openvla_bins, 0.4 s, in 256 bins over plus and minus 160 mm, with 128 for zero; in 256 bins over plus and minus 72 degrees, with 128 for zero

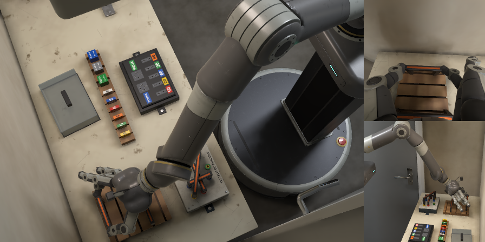R -202 236 1148, -66 50 56, -40 -87 29, 84, tips 0 -57 175, 30 107 171, 0 50 177, -30 112 167. Camera 1256, 0 -32 -95

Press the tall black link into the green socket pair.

129 113 85 128 124 117 116 128 127 129 128 127 128 128 128 128 128 120 132
